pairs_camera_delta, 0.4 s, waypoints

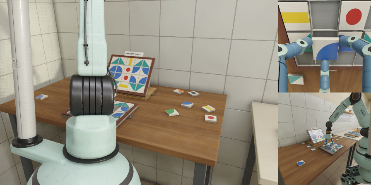R -221 28 1068, 2 93 37, -81 23 -54, 51, tips 0 -33 147, 32 18 147, -27 16 147. Base. Camera 471, -1 -93 -37

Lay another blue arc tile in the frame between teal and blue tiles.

position x=-3 y=+0 z=+1 rotation rx=+0.1 ry=+0.0 rz=+0.4 grip=-15 thumb thumb_x=+0 thumb_y=+6 thumb_z=-1 index index_x=-7 index_y=-6 index_z=-2 middle middle_x=+6 middle_y=-4 middle_z=-2 | base forward=-1 left=+0 turn_left=+0.0
